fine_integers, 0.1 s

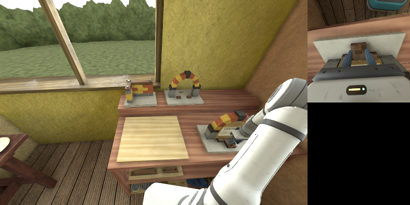R 470 -324 85, 9 1 -100, -16 99 0, 39. Base. Head 8 39. Camera 8 161 753, 77 10 -63, 13 -99 0
47017,-32379,8459,-2426,30438,99,3884,0,0,0,1336,6872

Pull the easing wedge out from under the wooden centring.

46982,-32414,6890,-2288,30453,224,3884,19,0,0,1340,6872
